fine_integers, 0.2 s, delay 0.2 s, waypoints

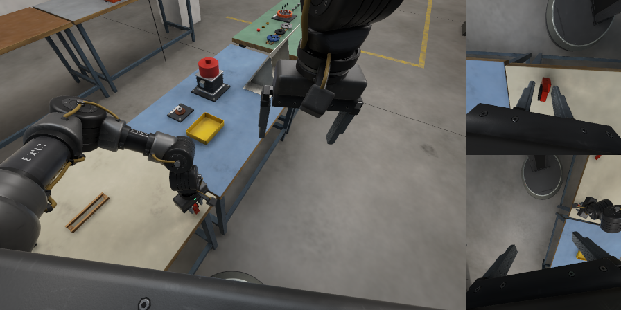R 379 -75 493, 0 0 -100, 0 100 0, 110. L 397 179 44, 0 0 -100, -82 57 0, 34. Camera 123 9 761, 59 7 -81, 12 -99 0
37946,-7502,49307,-1,-31412,-6,11000,39742,17916,4414,-14487,27867,-28,3363

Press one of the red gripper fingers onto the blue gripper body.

37955,-7438,49301,-193,-31410,-4,11000,39757,17951,4448,-14486,27858,-33,0
